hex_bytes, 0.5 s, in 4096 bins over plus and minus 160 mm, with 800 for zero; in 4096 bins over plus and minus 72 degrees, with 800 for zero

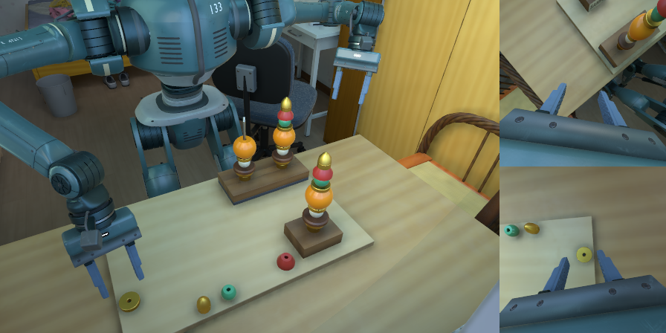R -228 542 361, 20 94 -28, -82 0 -58, 52. L 265 435 854, -17 91 -38, -91 0 41, 60. Base. Camera 1404, 0 62 79, 100 0 0

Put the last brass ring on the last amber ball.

7AE8018E0800800800860800800800800800800740800800800
